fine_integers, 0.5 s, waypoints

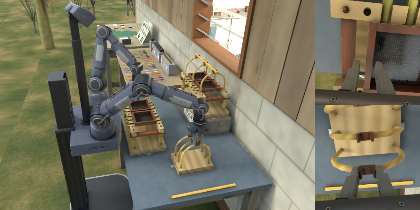R 554 -415 206, 0 0 -100, 100 1 0, 27. L 323 145 211, 0 0 -100, 1 -100 0, 24. Base. Camera 53 -1481 1093, 22 84 -50, 97 -24 1
55396,-41520,20609,22145,22257,22,2684,32349,14474,21104,-31403,-89,40,2420,0,0,0

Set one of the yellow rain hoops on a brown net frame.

55033,-40422,30880,22148,22259,12,36,31907,24431,23865,-31383,-71,24,7380,0,-20,-3
